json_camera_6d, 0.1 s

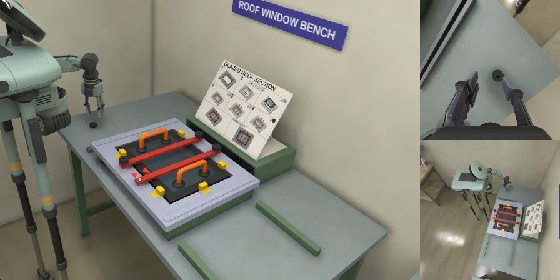R -546 -134 1724, -8 84 53, -98 -17 12, 48. Base. Camera 953, 8 -84 -53
{"arm": {"position": [-0.546, -0.134, 1.724], "rotation": [-0.188, 0.509, -0.840, -0.979, -0.165, 0.119], "gripper": 0.048}, "base": [0.000, 0.000, 0.000]}

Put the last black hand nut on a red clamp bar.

{"arm": {"position": [-0.568, -0.130, 1.743], "rotation": [-0.112, 0.526, -0.843, -0.990, -0.131, 0.049], "gripper": 0.048}, "base": [0.000, 0.000, 0.000]}
